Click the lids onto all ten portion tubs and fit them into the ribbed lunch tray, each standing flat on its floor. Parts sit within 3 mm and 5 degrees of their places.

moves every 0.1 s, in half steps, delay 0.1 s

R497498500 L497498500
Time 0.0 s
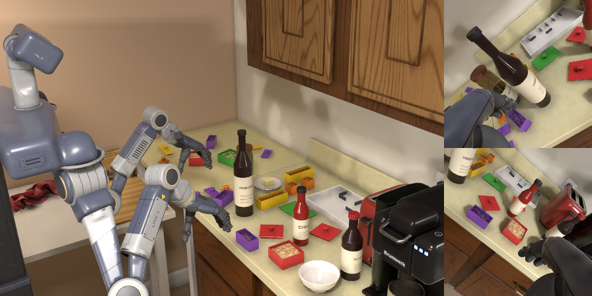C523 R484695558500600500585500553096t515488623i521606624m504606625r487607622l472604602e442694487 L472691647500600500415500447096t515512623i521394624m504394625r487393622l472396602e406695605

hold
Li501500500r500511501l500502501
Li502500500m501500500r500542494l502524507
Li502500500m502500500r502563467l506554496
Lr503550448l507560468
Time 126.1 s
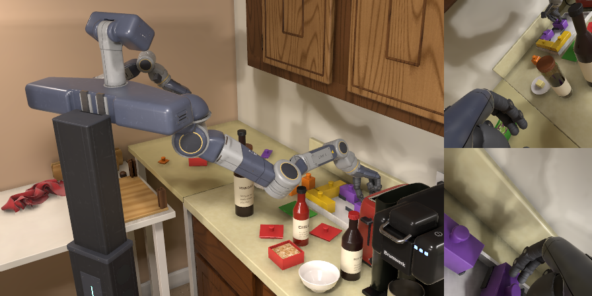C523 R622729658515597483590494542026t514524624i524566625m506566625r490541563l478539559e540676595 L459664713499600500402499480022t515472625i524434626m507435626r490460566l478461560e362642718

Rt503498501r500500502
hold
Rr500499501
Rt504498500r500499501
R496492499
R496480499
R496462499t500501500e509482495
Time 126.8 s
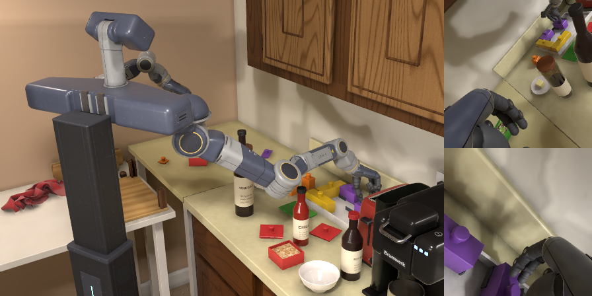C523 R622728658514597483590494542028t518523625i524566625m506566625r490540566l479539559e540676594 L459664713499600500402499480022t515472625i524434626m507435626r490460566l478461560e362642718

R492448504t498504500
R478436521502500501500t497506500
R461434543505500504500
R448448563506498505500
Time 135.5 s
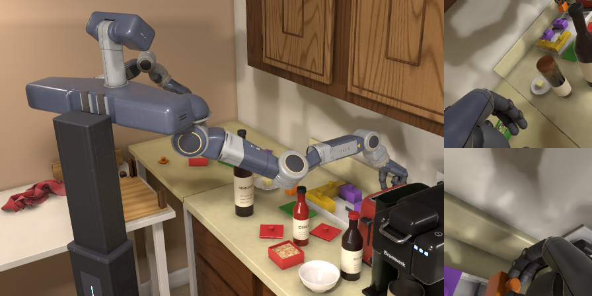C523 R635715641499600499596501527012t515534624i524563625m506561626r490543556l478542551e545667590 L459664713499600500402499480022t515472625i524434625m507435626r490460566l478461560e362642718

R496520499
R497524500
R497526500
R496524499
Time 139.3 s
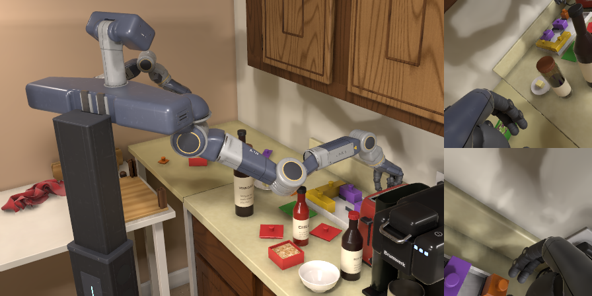C523 R630713640500600499593500537022t515529624i524565625m506566625r490539563l478540556e543670586 L460664713499600500402499480022t515472625i524434625m507435626r490460566l478461560e363642718

R432496500502466501500r500500502l500500502
R427500499500464500500
R423498501500464500500r500501501l500500502
R420492501500466503500r500501501 L499502492
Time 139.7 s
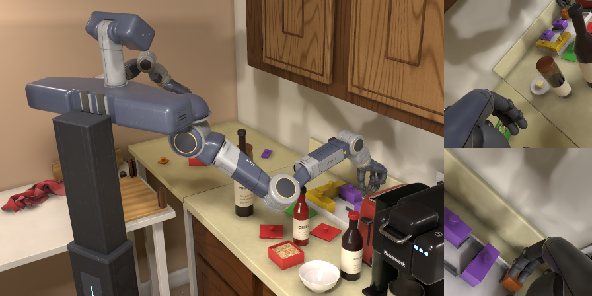C523 R615712640501600500580499560022t515529624i524565625m506566625r490539565l478540558e537678576 L460664713499600500402499480022t515472625i524434625m507435626r490460566l478461560e363642718

R418482501500468503500l501500501e476516469 L502508478500496500500
R415470502500470500500e479512468 L508516461500492500500
R413462501500472500500l501499500e483510474 L515522445501490498500
R413456501500474503500e486506479 L520530432501488498500
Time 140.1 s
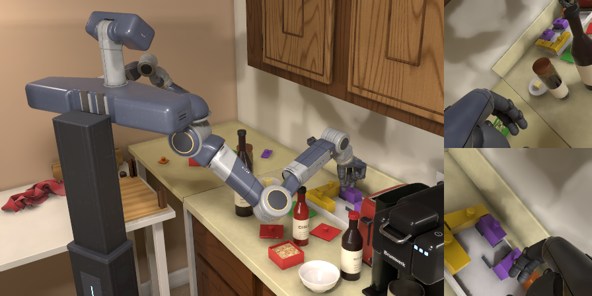C523 R597707641501600500564499577022t515529624i524565625m506566625r490540566l479540559e531682568 L461666707499600500403499476022t515472625i524434625m507435626r490460566l478461560e364642718

R415452502500476503500e491500483 L527538420500486500500
R416450503500476503500 L532546413500486500500
R415450507500474503500 L534552415500486500500
R417448509499474502500 L534554418500486500500
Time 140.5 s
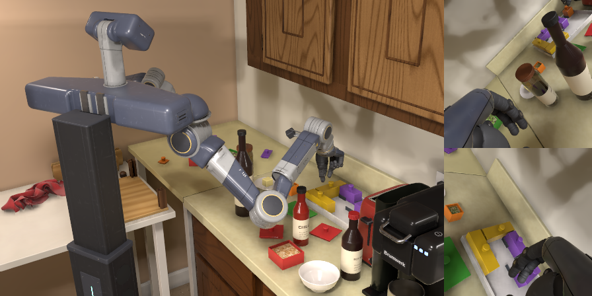C523 R578696641500600500549500587022t515529624i524565625m506566625r490540566l479539559e528684564 L468676689499600500406499467022t515472625i524434625m507435626r490460566l478461560e375640721

R416444510500476500500 L536556419501486498500
R417442511502476501500e515480497 L537558420500488497500e608514488
R419442513500476503500e522474502 L534558420498488499500
R419440513499476502500e527470511 L532558421500488500500
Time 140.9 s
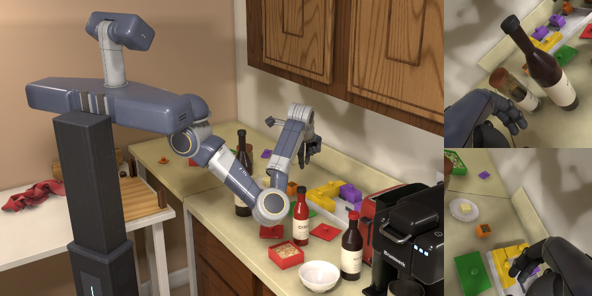C523 R561684643501600500531500595022t515529624i524565625m506566625r490540566l479539559e529681562 L477689671499600500410500457022t515472625i524434626m507435626r490460566l478461560e398643720

R418440514499476502500e529468515 L531558418500488500500
R419440515500478503500e532466517 L530558417500488500500
R420438514502478501500e534462522 L531556418501488498500
R420436514502476501500e536444516 L540554422501486498500
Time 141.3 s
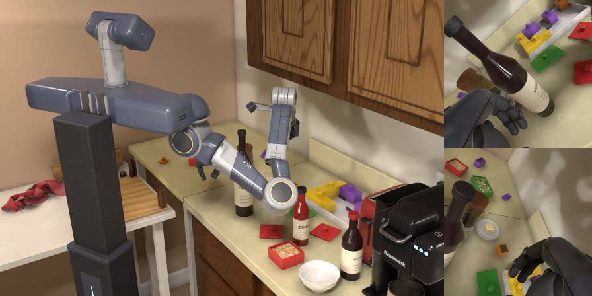C523 R543671646500600500515500599022t515529624i524565625m506566625r490540566l479539559e535674565 L485702653499600500414499449022t515472625i524434625m507435626r490460566l478461560e422649711

R418436514500476503500e537430508 L550554427500486497500
R420438514500478503500e534434522 L559552434498486499500
R420438514500478500500e533438533 L570546446500484500500
R419438515500478500500e529422528 L580542459501484498500
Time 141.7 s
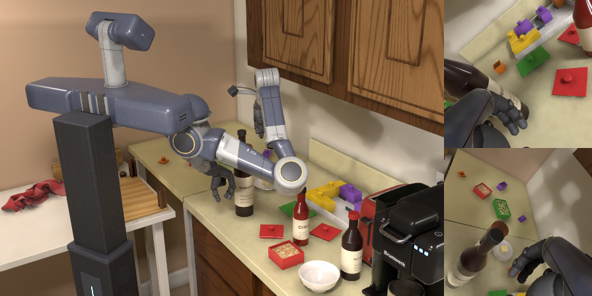C523 R526658649500600500497500600022t515529624i524565625m506566625r490540566l479539559e543661568 L498714638499600500420499440022t515472625i524434625m507435626r490460566l478461560e440656694

R419438515500478503500e525422527 L589538471500484497500
R426444513500478503500e519436538 L593534479498486499500
R436452511502482501500 L595532486498486499500
R450466509502486501500 L590528492500486497500
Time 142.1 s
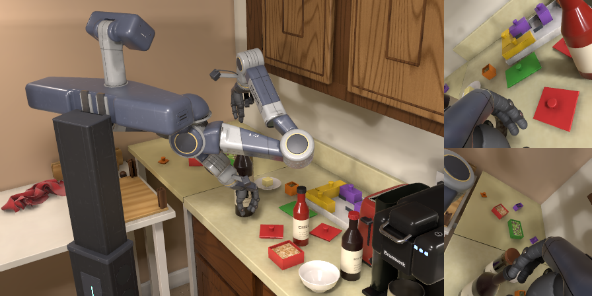C523 R510645652500600500480500598022t515529624i524565625m506566625r490540566l479539559e548644576 L518723632499600500428499431022t515472625i524434625m507435626r490460566l478461560e451660677

R464478507502490501500 L575522495500488497500
R476486504500494500500 L558518497500492497500
R487494500 L538516500500496497500
L522510502500498497500
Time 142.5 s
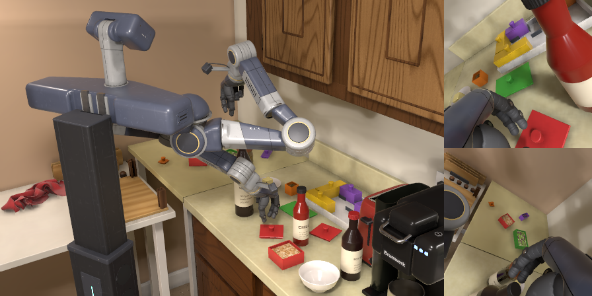C523 R504641653500600500474500597022t515529624i524565625m506566625r490540566l479539559e550638582 L533729631499600501434500425022t515472625i524434625m507435626r490460566l478461560e456661661

hold
hold
hold
hold
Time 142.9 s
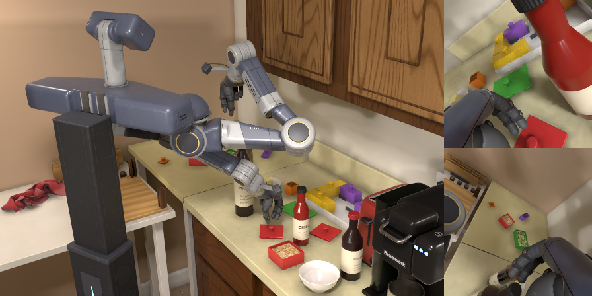C523 R504641653500600500474500597022t515529624i524565625m506566625r490540566l479539559e550638582 L536730631500600501434500425022t515472625i524434625m507435626r490460566l478461560e456661657

hold
hold
R496498499 L494498501
hold
hold
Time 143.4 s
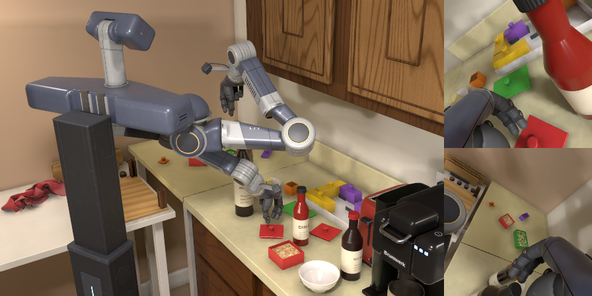C523 R504641653500600500474500597022t515529624i524565625m506566625r490540566l479539559e550638582 L535730631500600500434500425022t515472625i524434625m507435626r490460566l478461560e456661658

hold
hold
L497510500t500503500i500497500m500497500
L497522500499498502500
L497528500
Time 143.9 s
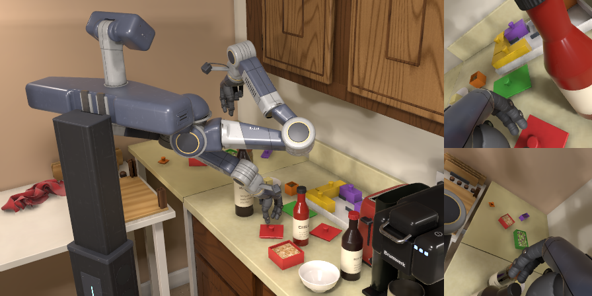C523 R504641653500600500474500597022t515529624i524565625m506566625r490540566l479539559e550638582 L535731631500600500434500425023t515472625i524434625m507434626r490460566l478461560e456662658

L497526500
L497522500
L496514499
L496508499
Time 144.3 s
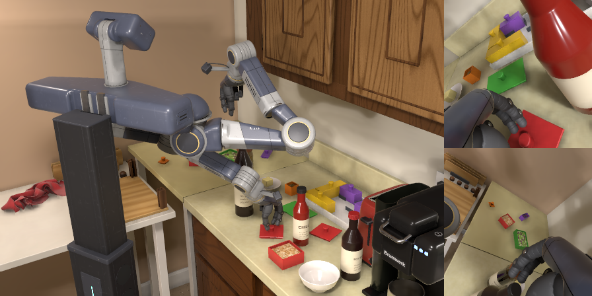C523 R504641653500600500474500597022t515529624i524565625m506566625r490540566l479539559e550638582 L535737631499600500435499424028t514475625i524432626m507432626r490460566l478461560e455664655

L497504500
hold
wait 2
Lt501494500i500506500m500506500
hold
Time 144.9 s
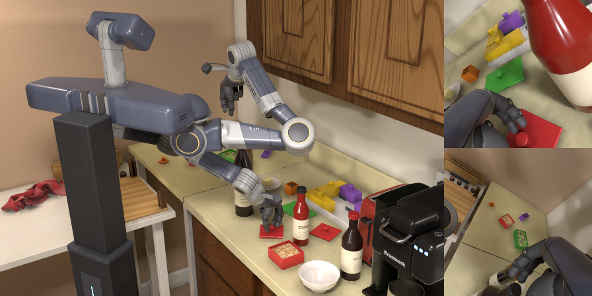C523 R504641653500600500474500597022t515529624i524565625m506566625r490540566l479539559e550638582 L535738631499600500435499424028t514475625i524432626m507432626r490460566l478461560e455665654

Lt500494500i500506500m500506500
Lt500495500i500506500m500506500
Lt500495500i500506500m500506500
Lt500498499i499502499m500502499
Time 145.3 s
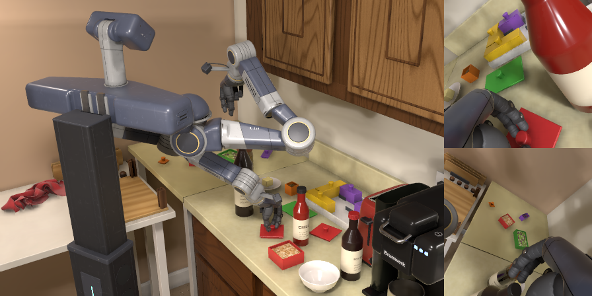C523 R504641653500600500474500597022t515529624i524565625m506566625r490540566l479539559e550638582 L535738631499600500435499424015t515469625i524438626m507439626r490460566l478461560e455665654

Lt501493498i499502499m500502498l501500499
Lt501488496i499504498m499504497r500500497l501500497
Lt501487496i499506498m499505497
Lr500500497l501500497
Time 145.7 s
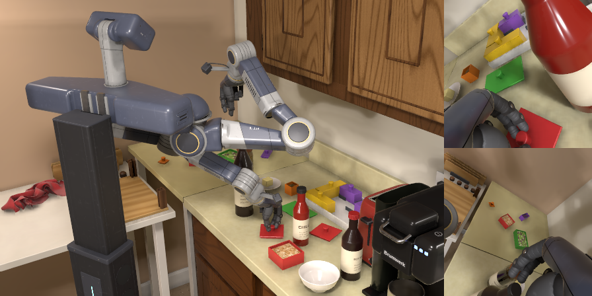C523 R504641653500600500474500597022t515529624i524565625m506566625r490540566l479539559e550638582 L535738631499600500435499424013t515468625i524439626m506440625r490460565l479461559e455665654

L496494499i498507498m500506498r500500497l501500498
L496484499l501500498
L487476500i499507498r500500497l500500498e502486520
L468470503500498500500e500486538
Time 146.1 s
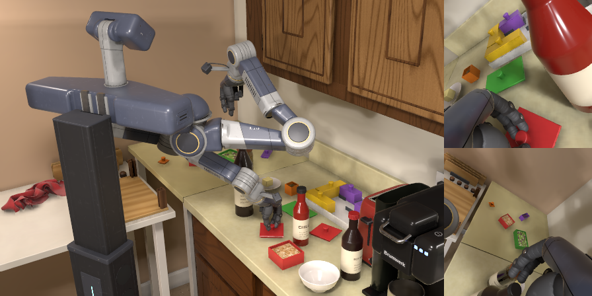C523 R504641653500600500474500597022t515529624i524565625m506566625r490540566l479539559e550638582 L535737631499600500435499424012t515467624i524439626m506441625r490460561l479461555e455665655

L441470507500494500500m500505498r500499497l500500498e491494557
L414472509500492500500e483500568
L399474512500490500500e476506570
L395478517500490500500r500499499l500499499e472510565
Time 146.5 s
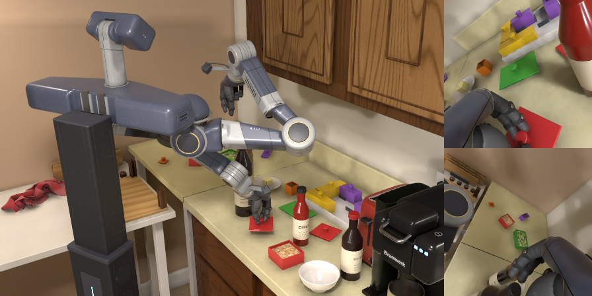C523 R504641653500600500474500597022t515529624i524565625m506566625r490540566l479539559e550638582 L524730633500600500438500422012t515467624i524440626m506441625r490460558l479461553e453663667

L397478524500490503500e470508561
L401476529500490503500e467506558
L408476540499492502500r500499499l500499499e461504563
L416476556499492502500e454500568
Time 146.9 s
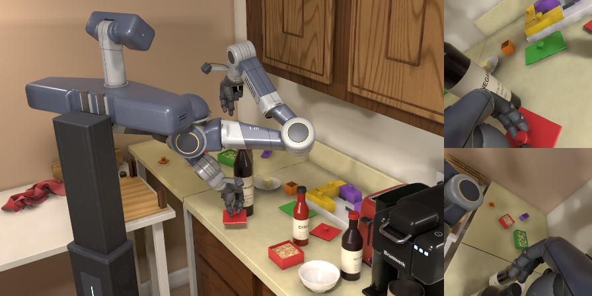C523 R504641653500600500474500597022t515529624i524565625m506566625r490540566l479539559e550638582 L502725638500600500444500417012t515467624i524440626m506441625r490459557l478460552e446665682

L432476574500494503500e446494572
L452474587500496503500r499499499l500499499e440486573
L469474595500496503500e434482571
L481476599502496501500e434476565
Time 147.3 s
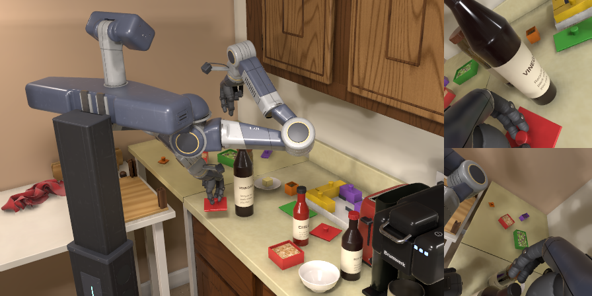C523 R504641653500600500474500597022t515529624i524565625m506566625r490540566l479539559e550638582 L487720653500600499447499415012t515467624i524440626m506441625r490458556l478459551e434663698

L488478600500496500500e433474557
L488478600499494502500e431476550
L488480600500494500500e431476543
L489484601500496500500e429476539
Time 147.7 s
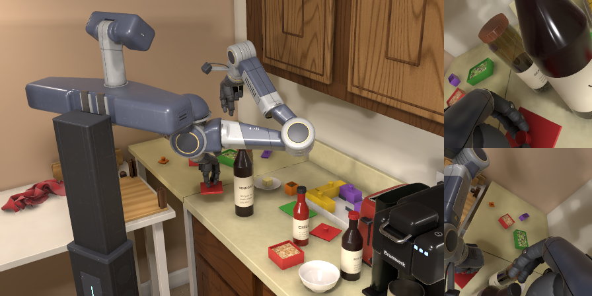C523 R504641653500600500474500597022t515529624i524565625m506566625r490540566l479539559e550638582 L484715675499600498450498413012t515467624i524440626m506441625r490458556l478458551e419658711

L487488601e430480531
L484490602e429482526
L484496602e434484519
L482498600e438486515
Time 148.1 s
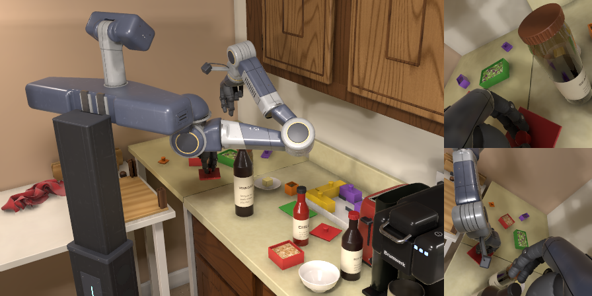C523 R504641653500600500474500597022t515529624i524565625m506566625r490540566l479539559e550638582 L481713698498600498452498412012t515467624i524440626m506441625r490458556l478458551e403654718

L481500602e441492510
L481502602501502498500e444494507
L479506601500504500500e451494505
L479506601500506500500e460494502
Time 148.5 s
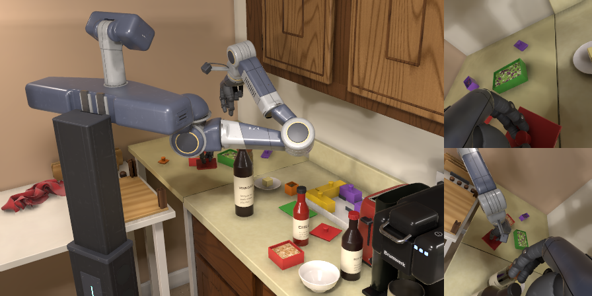C523 R504641653500600500474500597022t515529624i524565625m506566625r490540566l479539559e550638582 L478713721499600498451498413012t515467624i524440626m506441625r490458556l478458551e390651720

L482506600501506498500e469494501
L481508599501506498500
L478510600500506500500
L481508599500506500500
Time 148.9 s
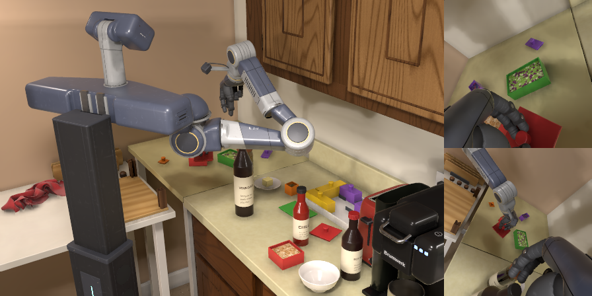C523 R504641653500600500474500597022t515529624i524565625m506566625r490540566l479539559e550638582 L474715744498600498447497415012t515467624i524440626m506441625r490458556l478458551e382650721

L481510599501506498500e503504500
L481512599501506498500e508506499
L481512589501506498500e514510498
L485512574501506498500
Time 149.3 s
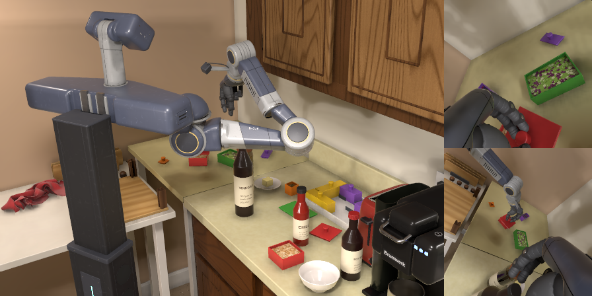C523 R504641653500600500474500597022t515529624i524565625m506566625r490540566l479539559e550638582 L470718767498600498443497418012t515467624i524440625m506441625r490458556l478458551e382651720

L488510557m500504499r500499500
L492510537502502501500
L494506521502502501500
hold
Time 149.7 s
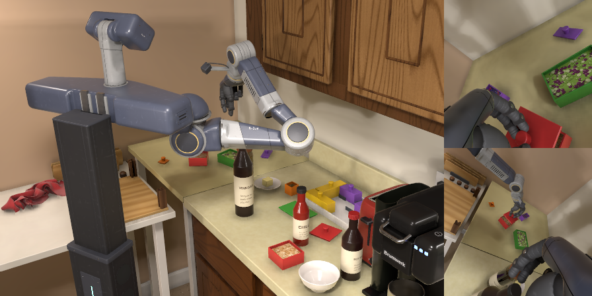C523 R504641653500600500474500597022t515529624i524565625m506566625r490540566l479539559e550638582 L467721780498600498441497419012t515467624i524440626m507440626r490457556l478458550e386654720

hold
L497500498
hold
L497506498
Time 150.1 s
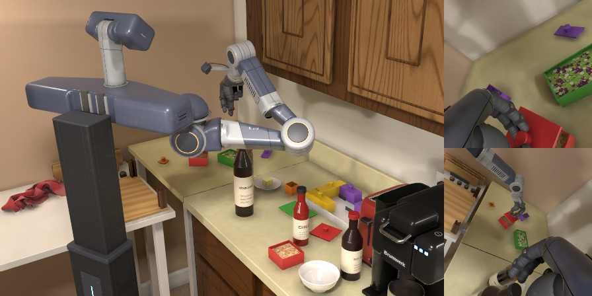C523 R504641653500600500474500597022t515529624i524565625m506566625r490540566l479539559e550638582 L467721781498600498440497420012t515467624i524440626m507440626r490457556l478458550e386654720

L497516495500498503500
L497522495499498504500
L498522496
L500518497
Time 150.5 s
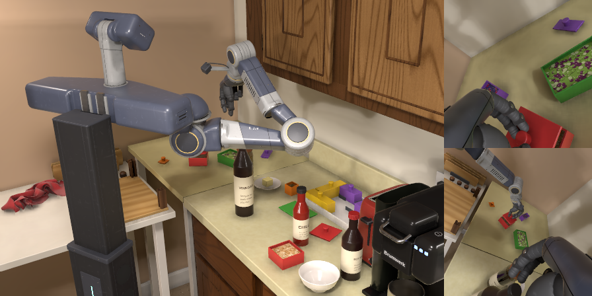C523 R504641653500600500474500597022t515529624i524565625m506566625r490540566l479539559e550638582 L466725781496600498441496419012t515467624i524440626m507440626r490457556l478458550e387656719

L498512499
L497508498
L498508496
L497508498
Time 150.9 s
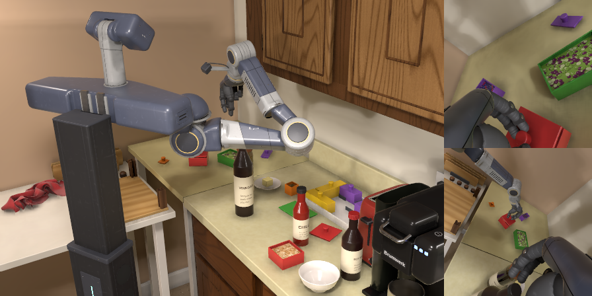C523 R504641653500600500474500597022t515529624i524565625m506566625r490540566l479539559e550638582 L466728781496600498441496419012t515467624i524440626m507440626r490457556l478458550e388658719

L498508499
L498506499
hold
hold
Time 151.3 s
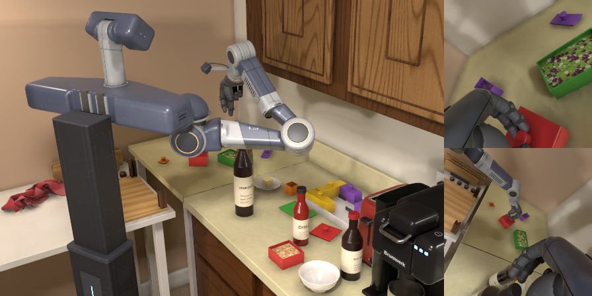C523 R503641653500600500474500597022t515529624i524565625m506566625r490540566l479539559e550638582 L466730781496600498441496419012t515467624i524440625m507441626r490457556l478458550e389659719

L498510499
L498516499
L497520498
L495524496
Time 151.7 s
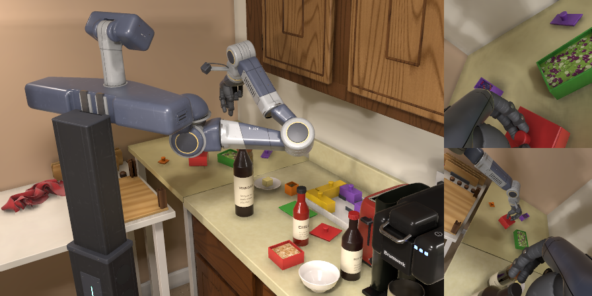C523 R503641653500600500474500597022t515529624i524565625m506566625r490540566l479539559e550638582 L467730781497600498441497419011t514467624i524441625m506442625r490457556l478458550e389659718

L495526496
L495528496m500504498
L495528496e508504499
L495526496
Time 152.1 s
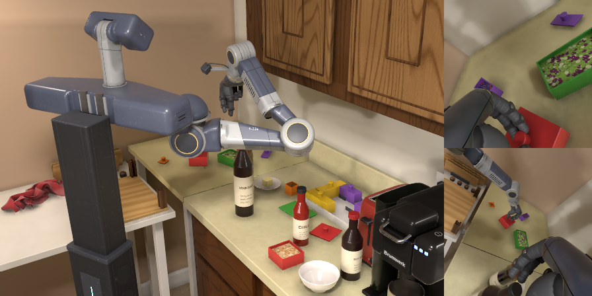C523 R503641653500600500474500597022t515529624i524565625m506566625r490540566l479539559e550638582 L467731781497600499441498419010t514468624i524442625m507443625r490457556l478458550e390660718

L495518496
L495510496
L495498496
L495488496
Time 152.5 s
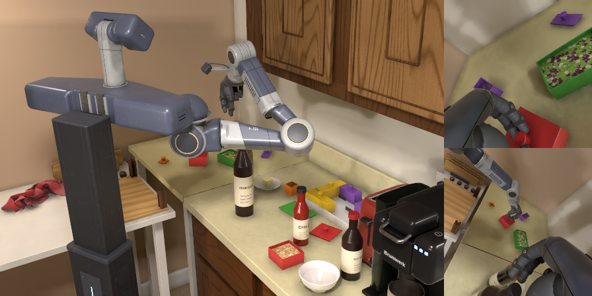C523 R504641653500600500474500597022t515529624i524565625m506566625r490540566l479539559e550639582 L467730781497600498441497419011t514468624i524442625m507443625r490457556l478458550e390659719

L497476495
L497466495
L498464496
L498466499
